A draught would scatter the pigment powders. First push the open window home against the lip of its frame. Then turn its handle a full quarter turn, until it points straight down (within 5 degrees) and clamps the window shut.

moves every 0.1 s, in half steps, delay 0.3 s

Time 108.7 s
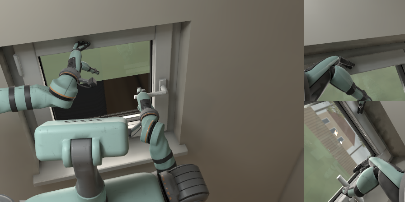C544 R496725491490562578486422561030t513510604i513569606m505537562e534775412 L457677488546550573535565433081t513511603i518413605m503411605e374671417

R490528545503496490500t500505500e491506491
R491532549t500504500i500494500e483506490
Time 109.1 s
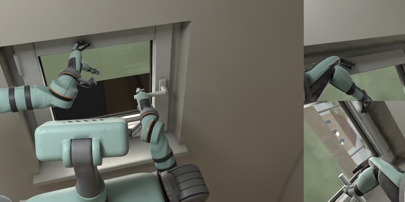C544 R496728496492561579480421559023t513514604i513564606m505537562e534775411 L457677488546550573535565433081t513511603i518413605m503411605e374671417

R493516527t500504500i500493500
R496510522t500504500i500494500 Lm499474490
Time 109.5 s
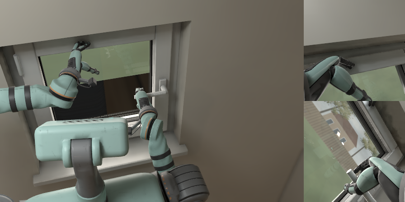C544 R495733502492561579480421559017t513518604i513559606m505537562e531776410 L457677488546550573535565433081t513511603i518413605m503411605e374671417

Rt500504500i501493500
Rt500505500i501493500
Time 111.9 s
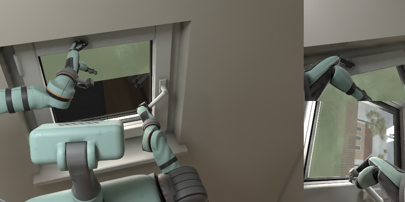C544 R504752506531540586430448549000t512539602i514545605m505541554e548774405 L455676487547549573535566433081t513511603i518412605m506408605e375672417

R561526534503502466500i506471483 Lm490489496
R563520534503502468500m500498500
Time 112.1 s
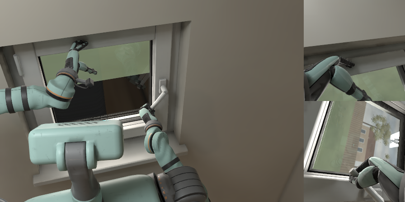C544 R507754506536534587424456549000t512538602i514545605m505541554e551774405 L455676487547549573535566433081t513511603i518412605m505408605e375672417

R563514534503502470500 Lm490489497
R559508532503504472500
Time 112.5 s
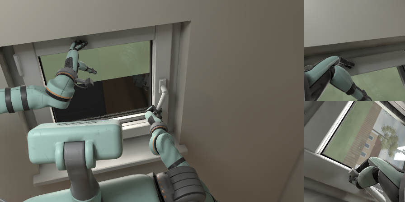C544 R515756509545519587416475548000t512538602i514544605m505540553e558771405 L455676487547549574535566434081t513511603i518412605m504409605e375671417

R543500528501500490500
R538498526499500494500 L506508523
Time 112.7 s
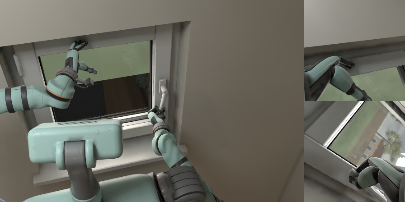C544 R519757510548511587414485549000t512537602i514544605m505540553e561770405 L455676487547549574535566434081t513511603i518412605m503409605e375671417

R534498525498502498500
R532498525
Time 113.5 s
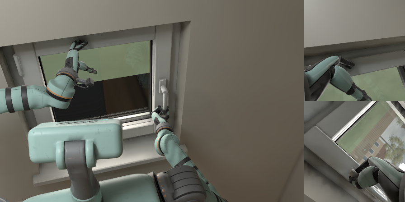C544 R521756510549505587414491550000t511537602i514543605m505540553e563769405 L455676487546549574535567434081t513511603i518412605m503410605e375671417

R517500512t500499500i500500499m500500501 L509508515
R510502503t500499500i500501500 L509508511
R504502496t500498500i500501500 L510506505m495491498
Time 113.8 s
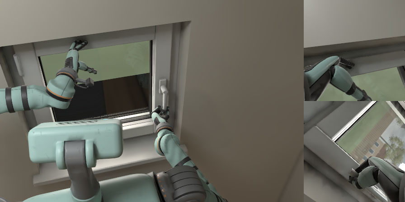C544 R521756510550505587414491550000t512537602i514544605m505540553e563769405 L455676487546549574535567434081t513511603i518412605m503410605e375671417

R500502496t500498500i500500499m500499500 L508506501
R499500494t500493501i499504499m500499501 L505504494m497495499
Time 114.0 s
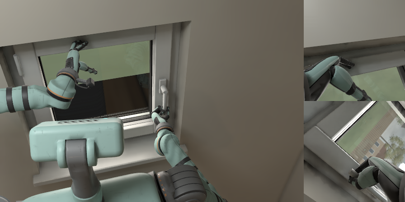C544 R521756510550506586414491550000t511536603i514546605m505541553e563769404 L456676487546549574535566434081t513511603i518412605m502408604e375671417

R495498489t501486502i500511499m500497504 L498504482m500497500
R491496487t501481502i500518499m500496507 L495502469m501500500e489492489
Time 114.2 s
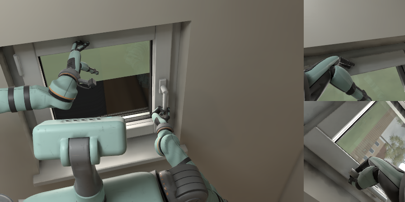C544 R522757509550507586414491550000t511535603i513549606m505541554e563769404 L457676487546549574536566434081t513511603i518412605m499406604e375671417

R488494479t501479501i500520499m500498505 L490500455m504505502e487488485
R485492470t501486500i500512500m500500502 L489500445m505507502e485492484
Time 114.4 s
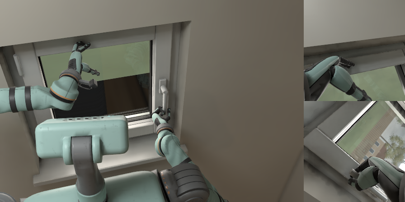C544 R521757509550508586414491550004t511529603i513553605m505539555e563770403 L457677485546550573536565433081t513511603i518412605m498402603e374671417

R482492458m500500503 L492500443m504507501
R479492446t500497500 L493502445e485508492
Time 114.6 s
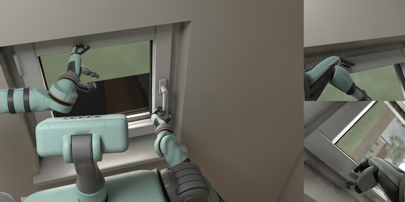C544 R520757508549508587414491550016t512520605i513562605m505537559e562770402 L457678483546550573536565433081t513511603i518412605m499403604e373671416

R481494430i500499501 L495502451e486520499
R486494420t500499500 L494502457e488526503
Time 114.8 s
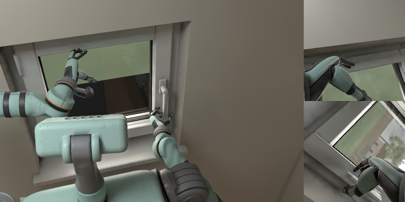C544 R519757505549508587414491550030t513511605i513570605m505537560e562770401 L455678477546550573536565433081t513511603i518412605m502407605e371670414

R496494415 L494502461e489528505
R504494420 L495500465e493528507
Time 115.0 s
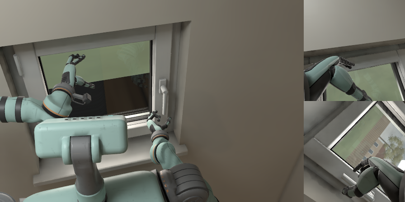C544 R516756498549508587414491550031t513510604i513571605m505537562e561772397 L455678471546550573536565433081t513511603i518412605m503410605e370670413

R506496436 L498498476e497524508
R506498456 L497498486e501520506
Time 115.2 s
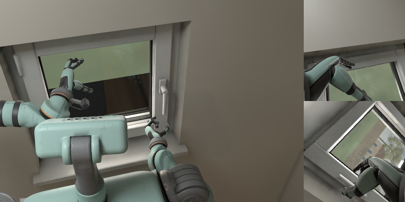C544 R515756487549508587414491550031t513509605i513570606m505537562e560773385 L454679466546550573536565433081t513511603i518412605m504410605e368674413

R502496478 L499498492
L500498498
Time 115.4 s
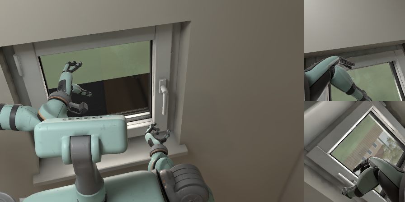C544 R516756479549508587414491550031t513509604i513570606m505537562e561772378 L453679463546550573536565433081t513511603i518412605m504410605e367677414

R500498498
hold
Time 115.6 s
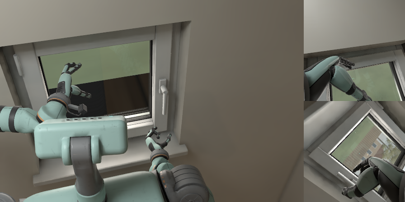C544 R516756477549508587414491550031t513509604i513570606m505537562e561772375 L453679462546550573535565433081t513511603i518412605m504410605e367678414

hold
hold
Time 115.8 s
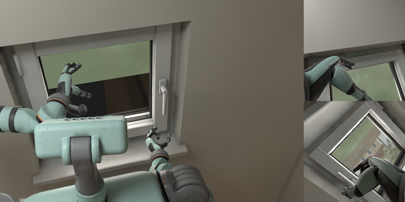C544 R516756477549508587414491550031t513509604i513570606m505537562e561772375 L453679462546550573535565433081t513511603i518412605m504410605e367678414

L501496494
R498494496 L501494492
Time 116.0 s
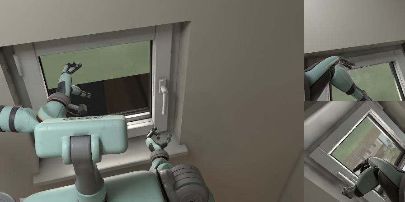C544 R516756477549508587414491550031t513509604i513570606m505537562e561772375 L453679463546550573535565432081t513511603i518412605m504410605e367678414

hold
hold
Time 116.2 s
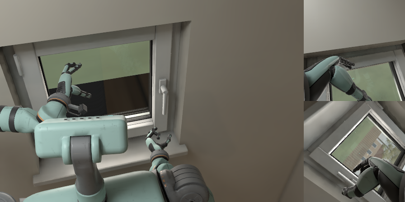C544 R516756477549508587414491550031t513509604i513570606m505537562e561772375 L453679462546550573536565433081t513511603i518412605m504410605e367678414

L498496498
hold
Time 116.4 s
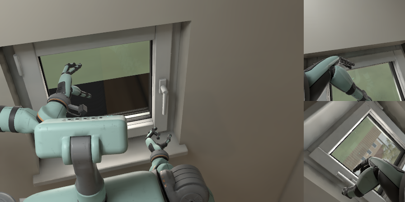C544 R516755476549508587414491550031t513509604i513570606m505537562e561772375 L454679462546550573536565432081t513511603i518412605m504410605e367678414

hold
hold
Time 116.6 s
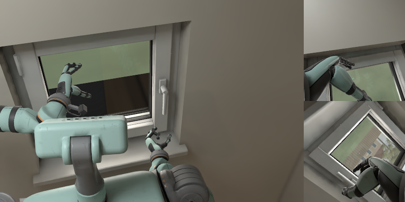C544 R516755476549508587414491550031t513509604i513570606m505537562e561772375 L453679462546550573536565433081t513511603i518412605m504410605e367678414

hold
hold
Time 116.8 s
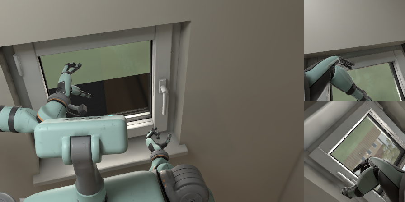C544 R516755476549508587414491550031t513509604i513570606m505537562e561772375 L453679462546550573535565432081t513511603i518412605m504410605e367678414

hold
hold
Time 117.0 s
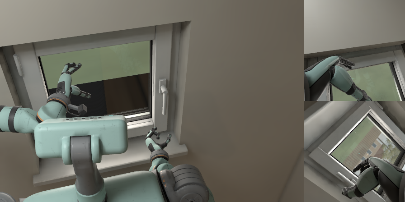C544 R516755476549508587414491550031t513509604i513570606m505537562e561772375 L453679462546550573536565433081t513511603i518412605m504410605e367678414

hold
hold
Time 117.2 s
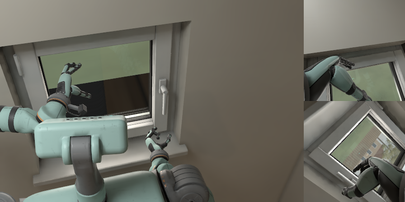C544 R516755476549508587414491550031t513509604i513570606m505537562e561772375 L453679462546550573536565433081t513511603i518412605m504410605e367678414

done
